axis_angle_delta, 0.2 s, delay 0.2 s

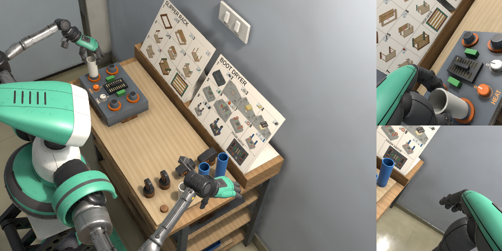R 431 -412 1105, 0 0 -100, 100 0 0, 96, tips 15 -12 123, 21 106 124, 4 106 125, -13 107 122, -28 104 102. L 414 539 950, -1 -1 -100, -87 50 0, 34, tips 15 -21 124, 25 -70 125, 6 -69 125, -10 -43 56, -22 -42 51. Base. Camera -104 -943 2378, 38 51 -77, 84 -54 5

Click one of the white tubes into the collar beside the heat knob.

right position: 0.0 0.0 0.0
left position: -0.1 0.0 -1.9; rotation: 0.43 -0.90 -0.01 0.1; gripper: 2.0; thumb: 0.3 -3.3 -1.1; index: -0.3 1.7 -0.5; middle: -0.1 1.6 -0.6; ring: 0.0 0.1 0.0; little: 0.1 0.1 0.0
base: 0.0 0.0 0.0
